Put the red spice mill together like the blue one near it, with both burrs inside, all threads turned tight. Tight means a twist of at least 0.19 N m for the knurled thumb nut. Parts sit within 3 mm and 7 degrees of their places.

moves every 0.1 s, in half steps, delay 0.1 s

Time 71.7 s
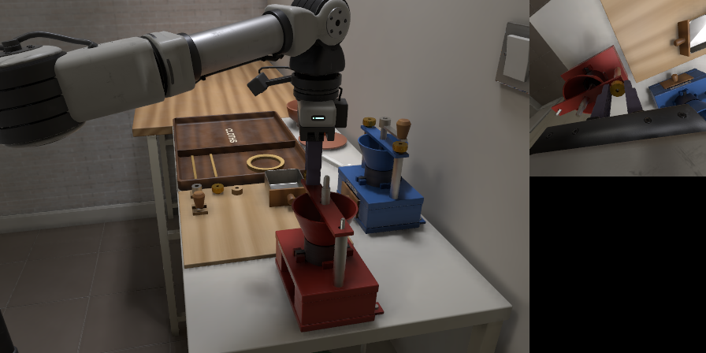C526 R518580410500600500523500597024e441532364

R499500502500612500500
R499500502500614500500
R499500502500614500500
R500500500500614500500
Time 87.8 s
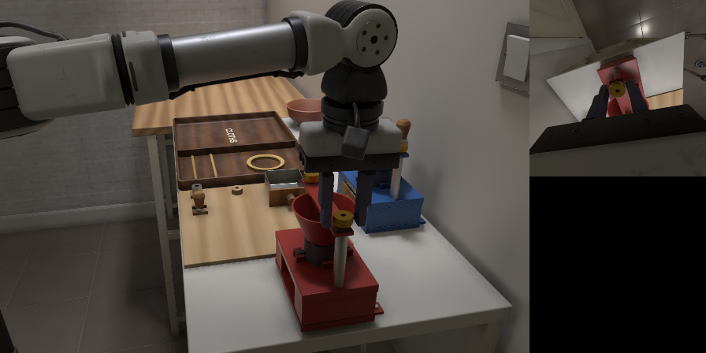C526 R524580376499600500404499471034e437530359

R500500500502390501500
R502502501500390500500
R500502500500390500500
R500500500500390500500
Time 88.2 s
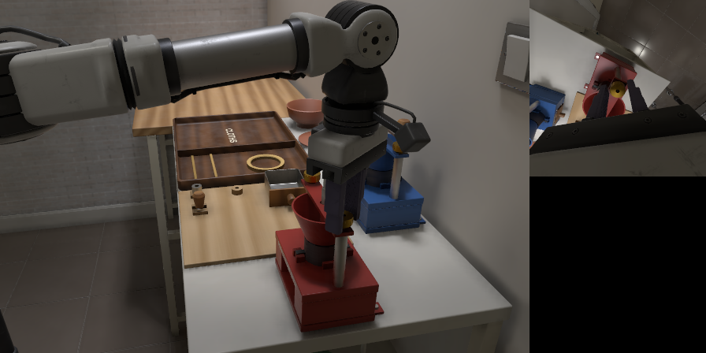C526 R524580377499600500453499412034e437531359

R500500500500390500500
R500500500500390500500
R500500500502392501500
R500500500502392501500
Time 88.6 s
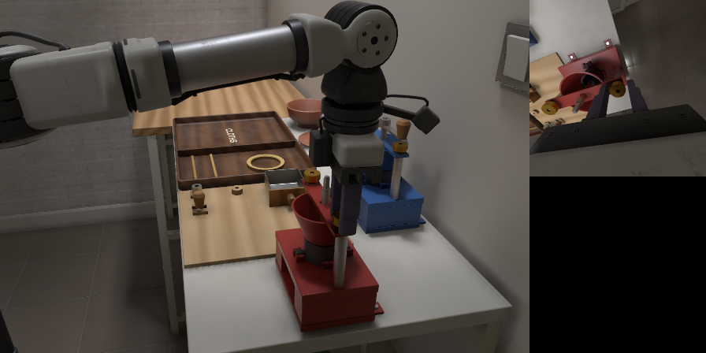C526 R524580376499600500529500404034e437532359

R500500500500390500500
R500500500500390500500
R500500500502390501500
R500502500502390501500
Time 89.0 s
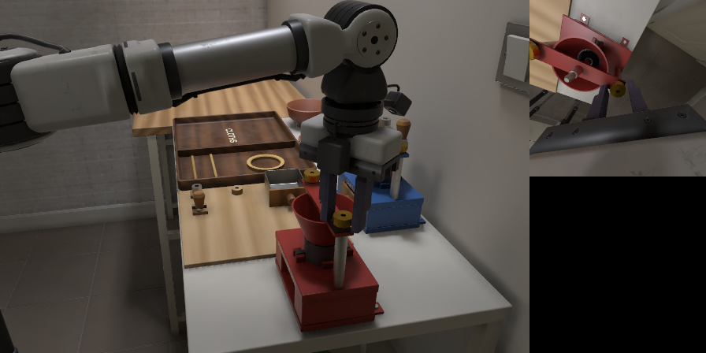C526 R524580377499600500588501452034e438532359

R500502500500390500500
R500500500500392500500
R500500500502392501500
R502500501502390501500
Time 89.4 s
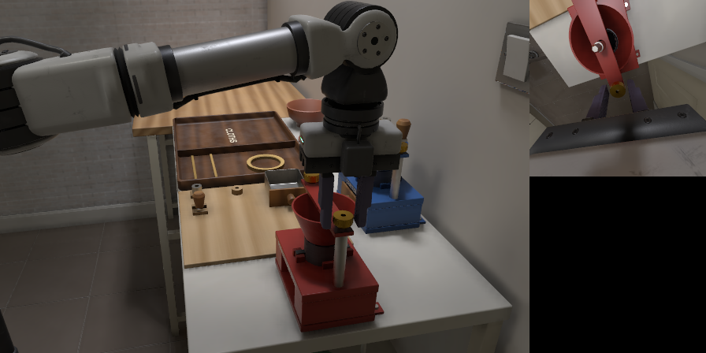C526 R524580377499600500596501528034e438533359

R502500501500390500500
R500500500500390500500
R500500500500390500500
R500500500502398501500
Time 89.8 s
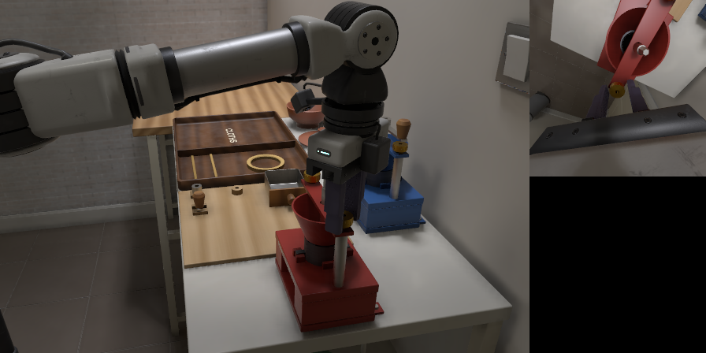C526 R525580377499600500548501588034e438534359

R500500500502434501500
R500500500500474500500
hold
R500500500500500500466
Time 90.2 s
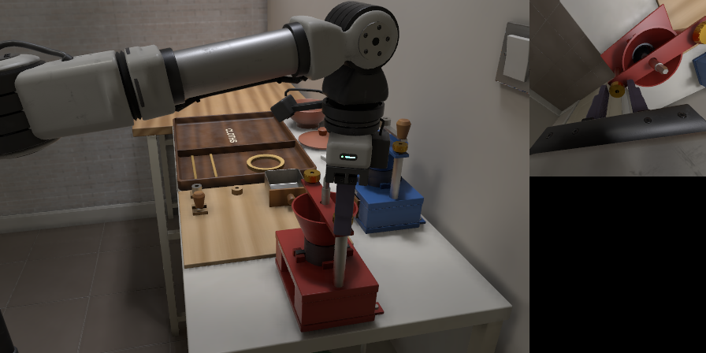C526 R525580377499600500520500598034e438534359

hold
hold
hold
hold
hold
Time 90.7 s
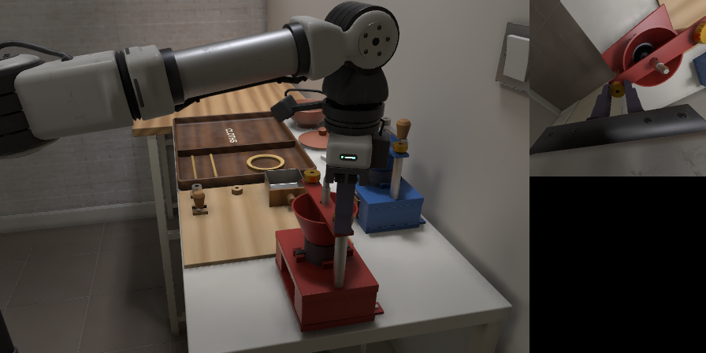C526 R525580376499600500521500598024e438534359

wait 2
R500500500500546500500
R500500500500590500500
R500500500498612499500
R502500501498614499500
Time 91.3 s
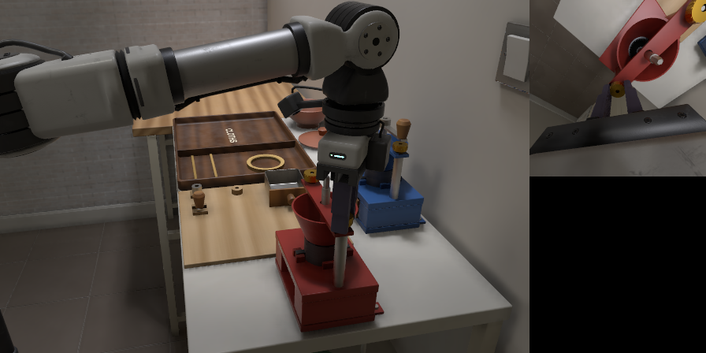C526 R525580376499600500557501582024e438533359

R502500501498614499500e500504500
R502500501500614500500
R502500501500614500500
R502500501498614499500
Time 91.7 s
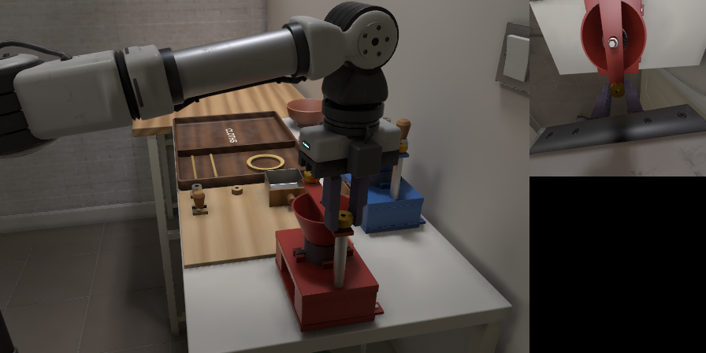C526 R524580376499600500599501514024e438534359

R502500501498614499500
R502500501498614499500
R502500501498614499500
R502500501498614499500
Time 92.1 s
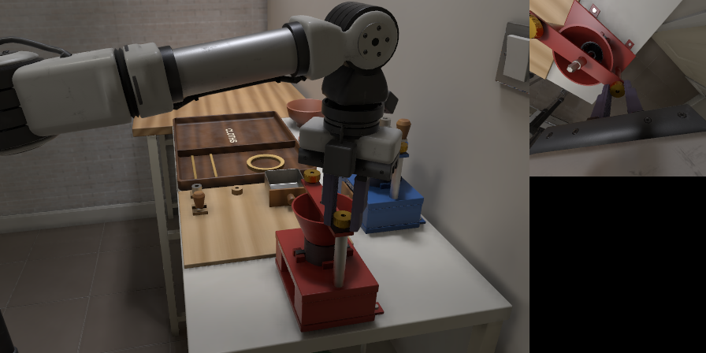C526 R524580376499600500578501438024e438533359

R502500501498614499500
R502500501498614499500
R502498501498614499500
R502498501498614499500
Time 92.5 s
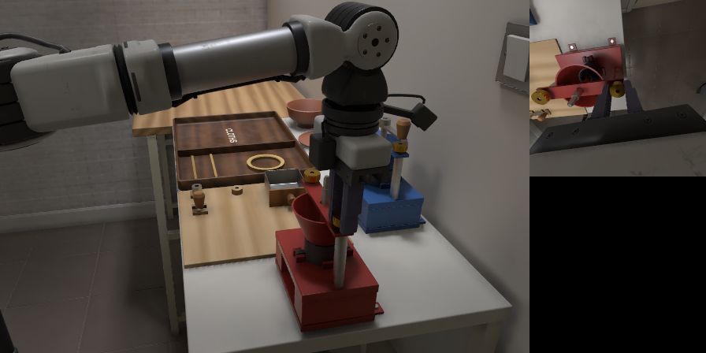C526 R524580377499600501509501400024e437532359

R503498500497614500500
R503498500497614500500
R503498500498614499500
R503498500498614499500
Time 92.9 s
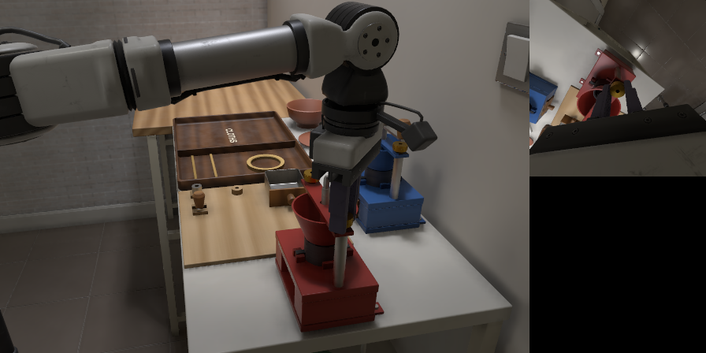C526 R524580377499600501434499425024e437530359

R503498500497614500500
R503498500498614499500
R503498500498614499500
R503498500498614499500e502498501
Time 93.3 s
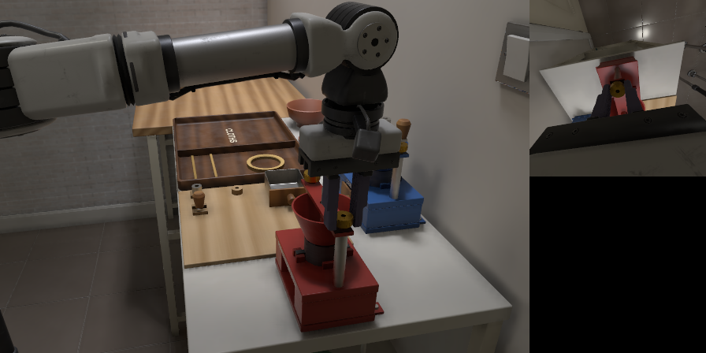C526 R524580377499600500400499497024e437529359

R503498500498614499500
R503498500498606499510
R501498498498568499500
hold
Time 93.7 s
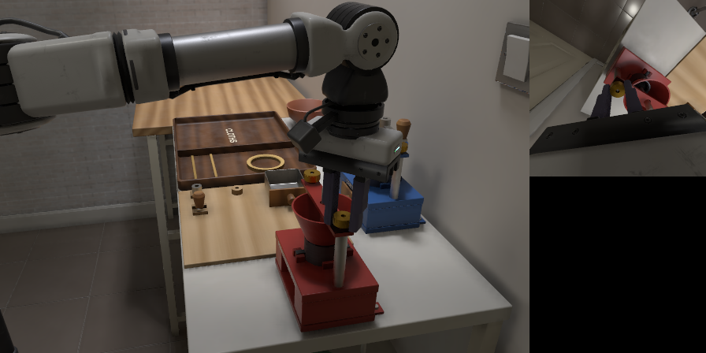C526 R524580377499600500426499567024e437528359

R500498500500504500500
R500498500
hold
hold
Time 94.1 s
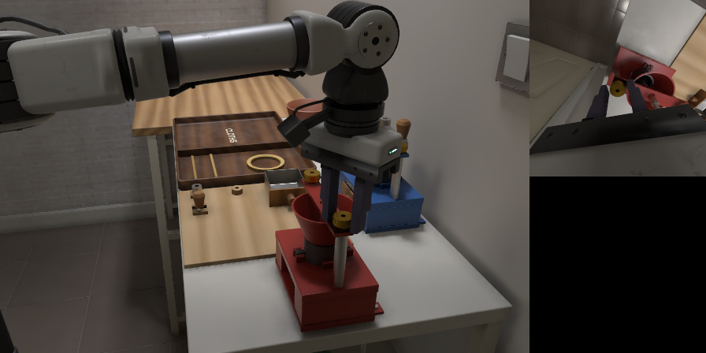C526 R525580377499600500429499570034e437528359

hold
R500500500500456500500
R500500500500410500500
R500502500500388500500
R500502500500386500500
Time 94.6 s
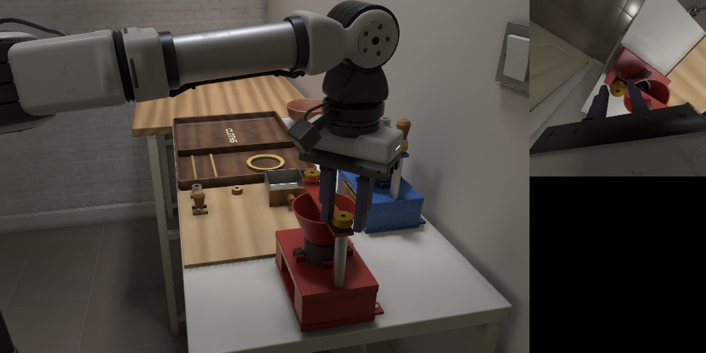C526 R525580377499600500407499537034e437529359

R500500500500386500500
R500500500500386500500
R500500500502386501500
R500500500502386501500
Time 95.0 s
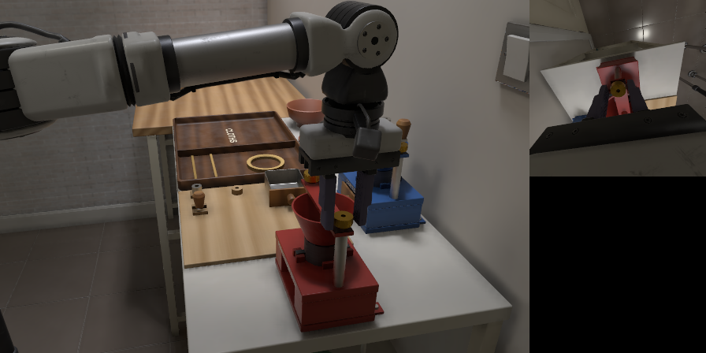C526 R525580377499600500409499458034e437530359

R500500500500388500500
R500500500500388500500
R500500500500386500500
R500500500502386501500
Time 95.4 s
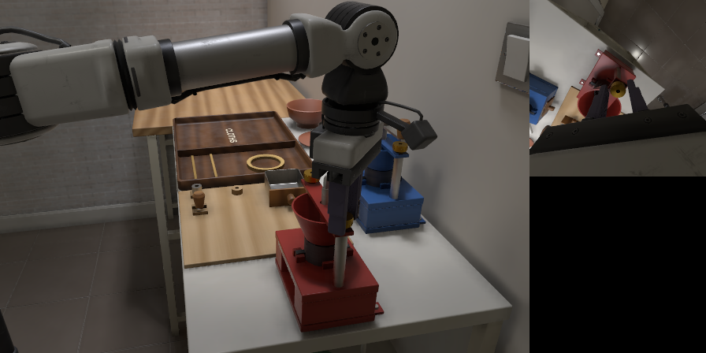C526 R525580377499600500468499405034e437531359

R498500499502386501500
R500500500500386500500
R500500500500386500500
R500500500502386501500
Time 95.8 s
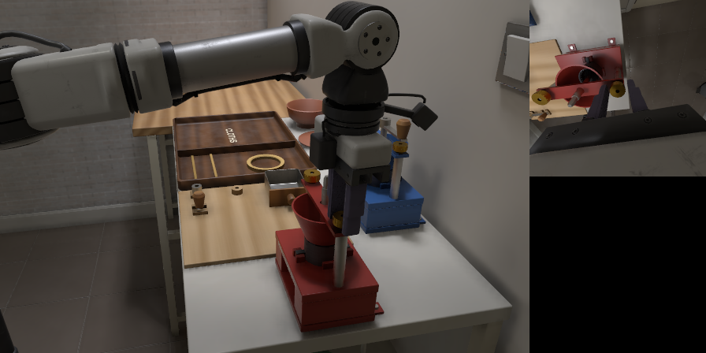C526 R525580377499600500547500412034e437532359

R500500500502386501500
R500500500500386500500
R500500500500386500500
R498500499502386501500
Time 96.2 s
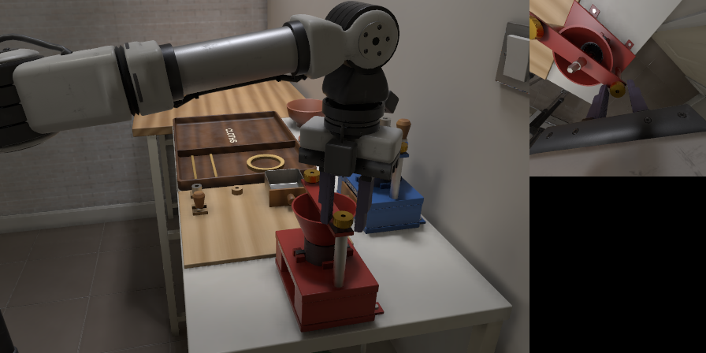C526 R525580376499600500596501474034e438533359

R500500500502388501500
R500500500500388500500
R500500500500386500500
R500500500502386501500
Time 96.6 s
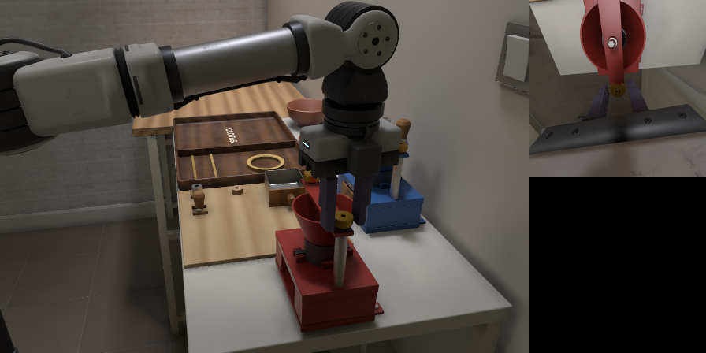C526 R524580376499600500586501552034e437533358

R500500500502386501500
R500500500500394500500
R500500500500432500500
R500500500500472500500
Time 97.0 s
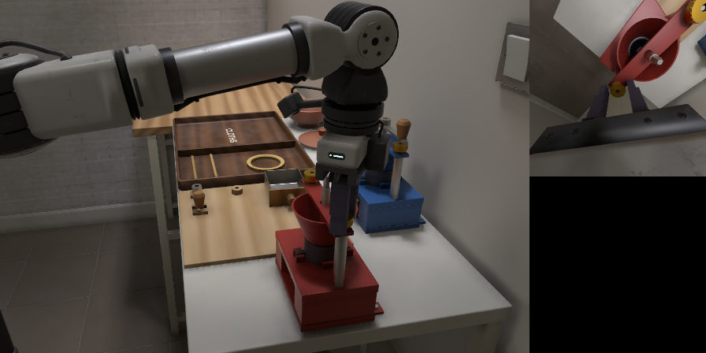C526 R524580376499600500526501597034e438534358

hold
R500500500500500500467
hold
hold
hold
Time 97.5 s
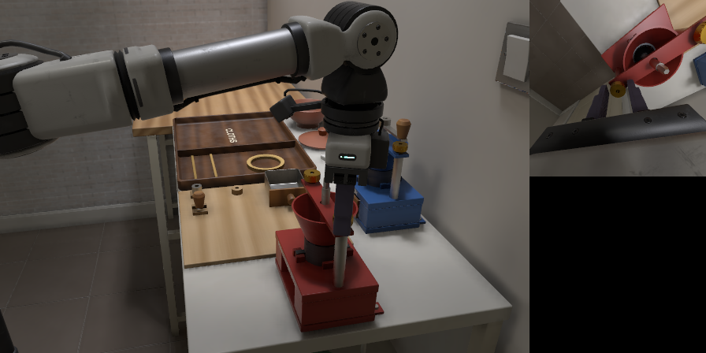C526 R524580376499600500521500598034e438534358

hold
hold
hold
hold
R501500498500546500500
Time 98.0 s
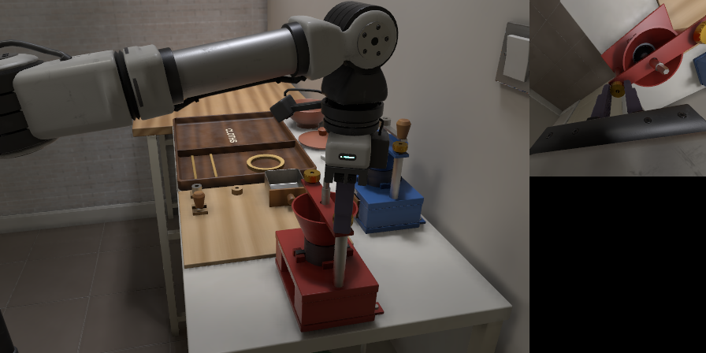C526 R524580376499600500521500598023e438534358

R501500498500590500500
R501500498500612500500e500504500
R501500498498614499500
R501500498498614499500
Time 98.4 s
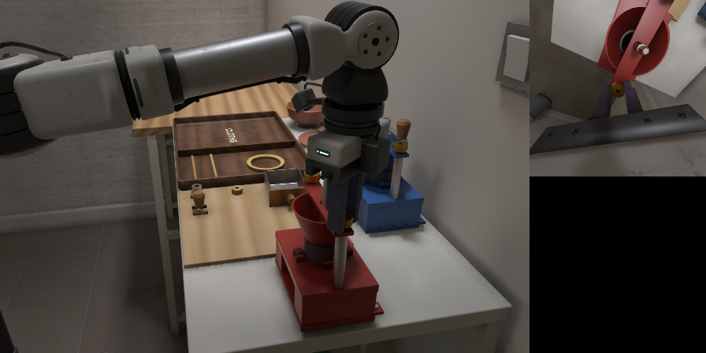C526 R524580377499600500579501561023e438534359

R501500498498614499500
R501500498498616499500
R501500498498614499500
R500500497498614499500
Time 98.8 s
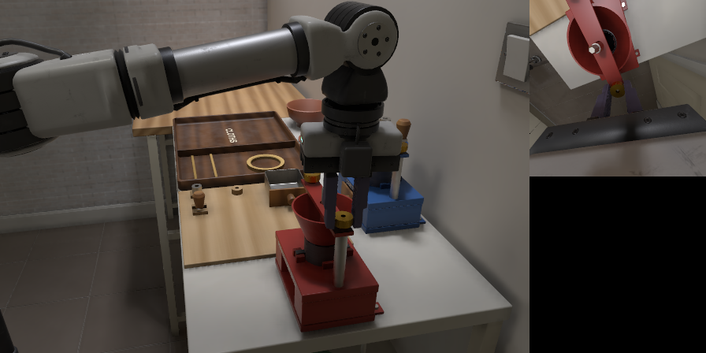C526 R524580377499600500599501484023e438533359

R500500497498614499500
R500500497498614499500
R501500498497614500500
R501500498497614500500
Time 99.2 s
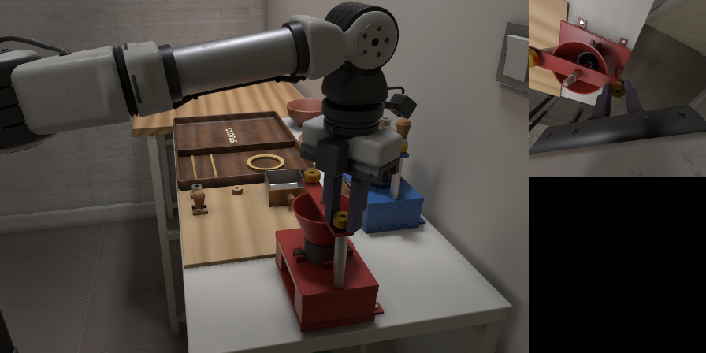C526 R524580377499600501556501417023e437532359

R501500498498614499500
R500500497498614499500
R500500497498614499500
R500500497497614500500
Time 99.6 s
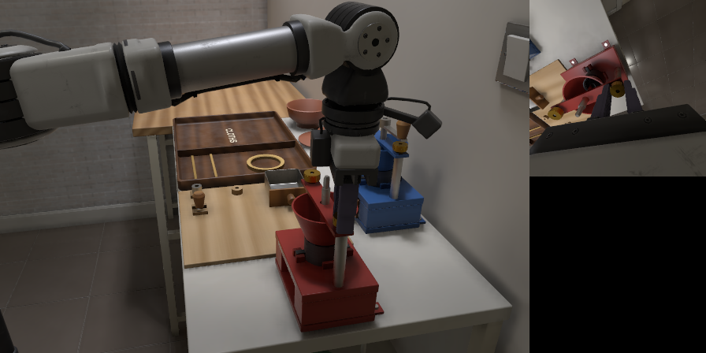C526 R524580377499600501478500402023e437531359

R500500500497614500500
R500500500497614500500
R500500500497614500500e497500500
R500500497497614500500
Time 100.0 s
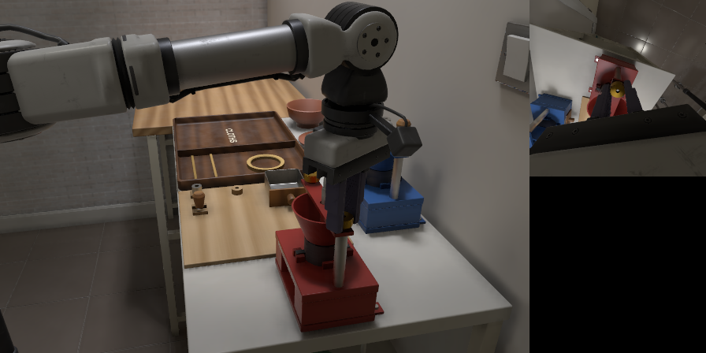C526 R524580376499600500414499449023e437530359

R500500497500614500500
R501500498500614500500
R500500500500614500500
R500500500500614500500
